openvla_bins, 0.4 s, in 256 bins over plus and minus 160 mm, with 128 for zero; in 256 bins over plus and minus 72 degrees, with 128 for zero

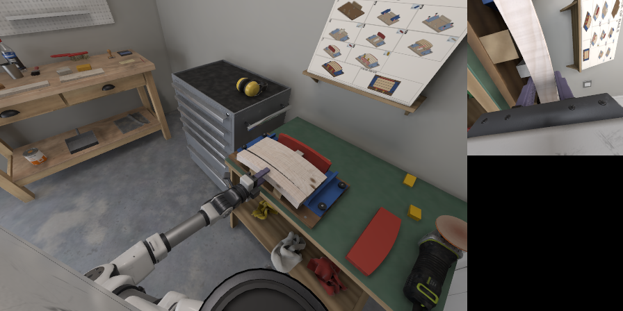R 128 76 730, 76 -45 46, 0 -71 -70, 37. Base. Head 22 45. Camera 663, 0 -71 -71

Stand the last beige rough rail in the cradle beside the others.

128 128 128 128 128 128 0 128 128 128 128 128
